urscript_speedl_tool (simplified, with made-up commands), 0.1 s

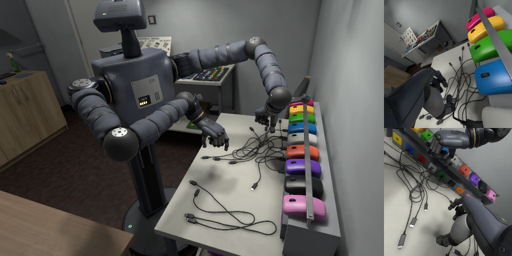R 48 550 765, 1 100 -1, 93 -1 -36, 50, tips 15 2 124, 15 91 125, 6 43 74, -10 40 66, -21 39 59. L 276 532 835, 0 100 1, 8 1 -100, 10, tips 17 -29 107, 17 -65 108, 6 -43 74, -10 -40 66, -22 -39 60. Base. Camera 672, -4 51 86, 100 8 0

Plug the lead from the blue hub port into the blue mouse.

right: speedl(in_tool([0.000, -0.004, -0.003, 0.00, 0.00, 0.00]), a=5)
right: rq_move(122)
right: set_thumb([0.000, 0.000, 0.000])
right: set_index([0.000, 0.000, 0.000])
right: set_middle([0.000, 0.000, 0.000])
right: set_ring([0.000, 0.000, 0.000])
right: set_little([0.000, 0.000, 0.000])
left: speedl(in_tool([0.061, -0.211, 0.126, 0.13, 0.47, -0.70]), a=5)
left: rq_move(230)
left: set_thumb([0.000, 0.000, 0.000])
left: set_index([0.000, 0.000, 0.000])
left: set_middle([0.000, 0.000, 0.000])
left: set_ring([0.000, 0.000, 0.000])
left: set_little([0.000, 0.000, 0.000])
set_base([0.000, 0.000, 0.00])
